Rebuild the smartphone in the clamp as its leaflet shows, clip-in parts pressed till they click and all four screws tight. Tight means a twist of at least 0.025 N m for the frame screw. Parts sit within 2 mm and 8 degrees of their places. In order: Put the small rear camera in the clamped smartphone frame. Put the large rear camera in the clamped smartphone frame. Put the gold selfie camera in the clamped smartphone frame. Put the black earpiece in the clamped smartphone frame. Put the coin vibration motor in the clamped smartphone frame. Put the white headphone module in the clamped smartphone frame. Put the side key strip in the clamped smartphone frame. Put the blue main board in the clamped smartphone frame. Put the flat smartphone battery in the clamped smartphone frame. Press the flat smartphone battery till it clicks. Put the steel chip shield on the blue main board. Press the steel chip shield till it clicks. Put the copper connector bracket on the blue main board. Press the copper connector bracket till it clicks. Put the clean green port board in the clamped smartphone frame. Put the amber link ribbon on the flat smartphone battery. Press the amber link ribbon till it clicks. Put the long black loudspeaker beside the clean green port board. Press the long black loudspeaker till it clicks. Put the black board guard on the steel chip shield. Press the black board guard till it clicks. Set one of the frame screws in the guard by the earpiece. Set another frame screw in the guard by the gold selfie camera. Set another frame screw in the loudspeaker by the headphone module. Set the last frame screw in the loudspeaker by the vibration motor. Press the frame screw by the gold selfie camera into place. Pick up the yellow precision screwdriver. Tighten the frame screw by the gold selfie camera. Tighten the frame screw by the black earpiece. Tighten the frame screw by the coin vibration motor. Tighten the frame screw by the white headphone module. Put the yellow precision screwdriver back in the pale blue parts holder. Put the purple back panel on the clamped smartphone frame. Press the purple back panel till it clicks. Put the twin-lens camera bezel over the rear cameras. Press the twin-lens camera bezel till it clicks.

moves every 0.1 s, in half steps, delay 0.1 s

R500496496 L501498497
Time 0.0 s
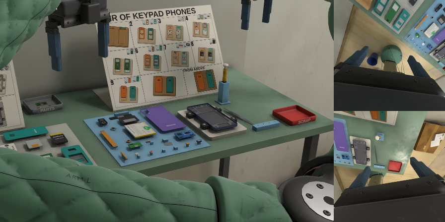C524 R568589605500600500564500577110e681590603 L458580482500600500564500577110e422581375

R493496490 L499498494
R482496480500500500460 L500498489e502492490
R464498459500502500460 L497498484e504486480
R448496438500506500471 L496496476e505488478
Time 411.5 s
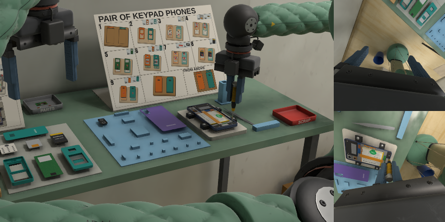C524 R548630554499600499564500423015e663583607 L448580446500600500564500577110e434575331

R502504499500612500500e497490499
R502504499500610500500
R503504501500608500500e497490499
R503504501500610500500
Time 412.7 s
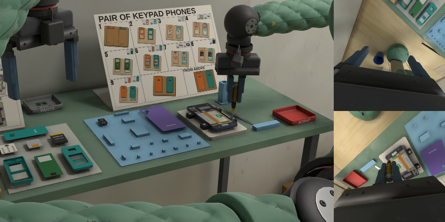C524 R548630554500600502402500520015e663574605 L448580446500600500564500577110e434575331

R502504499500516500500
hold
hold
R502490499
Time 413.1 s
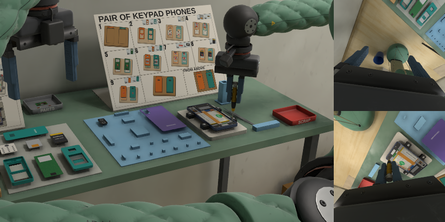C524 R548630554500600502404500527015e663574605 L448580446500600500564500577110e434575331

R503474503500494500500
R503452516500480500500
R501440537500466500500
R502452567500450500500
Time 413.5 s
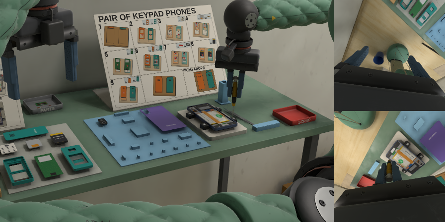C524 R548623557500600502401500517015e665573605 L448580446500600500564500577110e434575331

R501472590500440500500e523516498
R500482603500436500500
R501484605501434502500
R501486605503434501500
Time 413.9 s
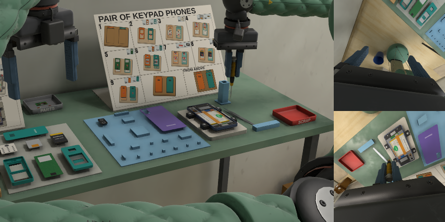C524 R548617576499600501404500472015e671578604 L449580446500600500564500577110e434575331

R500484603503436501500
R499484601502436499500e499508503
R500492597502440499500e497508503
R500524574502458499500e494514505
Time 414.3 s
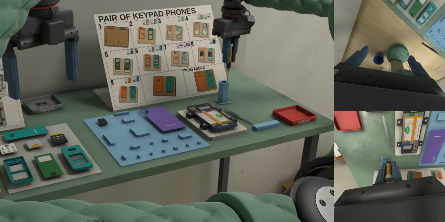C524 R548614599499600500428499430015e673581604 L449580446500600500564500577110e434575331

R502560548501478502500e500522504
R502574523501490502500
R501572506
R501554497
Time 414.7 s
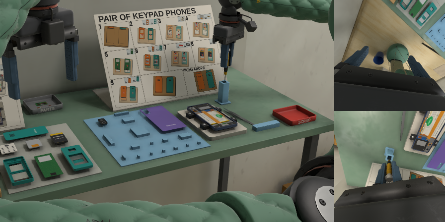C524 R548627609498600500440499420015e675587605 L449580446500600500564500577110e434575331

R501536497
R501520497
R501516497502500499519
hold
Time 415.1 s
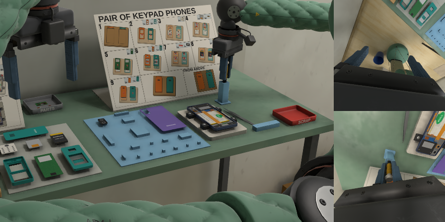C524 R548633609498600501440500420015e675588605 L449580446500600500564500577110e434575331

R502516499
R503504501498500501500
hold
hold
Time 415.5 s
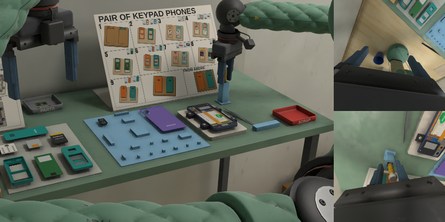C524 R548636609498600501440500420034e676589605 L448580446500600500564500577110e434575331

hold
hold
hold
hold
hold
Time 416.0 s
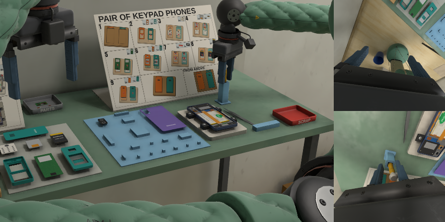C524 R548635609498600501440500420034e676589605 L449580446500600500564500577110e434575331

R500496496
hold
hold
hold
R501486497
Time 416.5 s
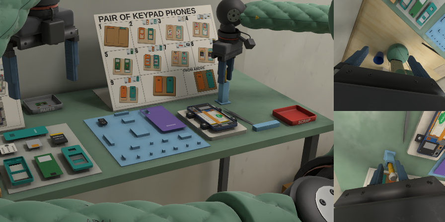C524 R548635608498600501440500420034e675589605 L449580446500600500564500577110e434575331

R501472497
R501450497
R499432498e483474501
R496414495e480464500
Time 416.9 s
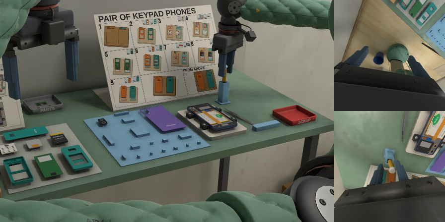C524 R548626608498600501440499420034e675586605 L449580446500600500564500577110e434575331

R489406490500502500540
R465428465499508498540
R439460446499516498540
R424492438502518499540e415462512
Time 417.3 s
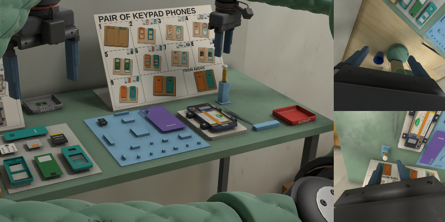C524 R538611601499600501434500425072e665578606 L449580446500600500564500577110e434575331

R423514436500520500523e415468510
R428532438500520500500e419480510
R434546442500520500500e421490509
R435552444498520501500e418496508
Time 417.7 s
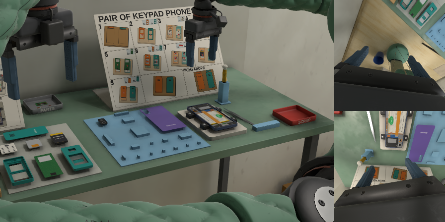C524 R524618589500600501425500434084e649573608 L448580446500600500564500577110e434575331

R436554445498520501500e417498506
R437554447501520502500
R436556445501520502500
R439558446498520501500
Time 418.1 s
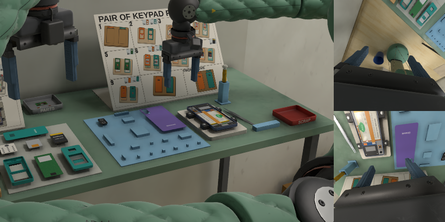C524 R509631577500600501415500447084e632572609 L448580446500600500564500577110e434575331

R446560452498518501500
R464554468501510502500e440510498
R481546482501504502500
R495532494
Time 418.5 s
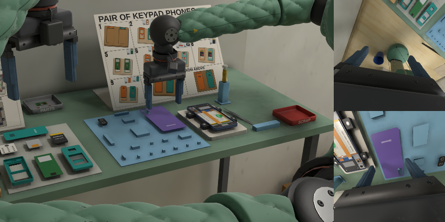C524 R500644570500600500411500455084e620574609 L448580446500600500564500577110e434575331

R501522497
R503514501
R503508501
hold
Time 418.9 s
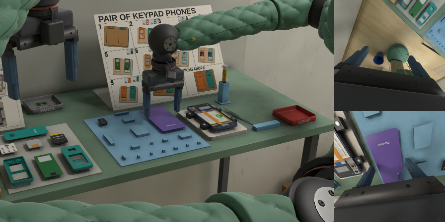C524 R500648569499600500411500455084e619576609 L448580446500600500564500577110e434575331

hold
R503498501
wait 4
R505498502
hold
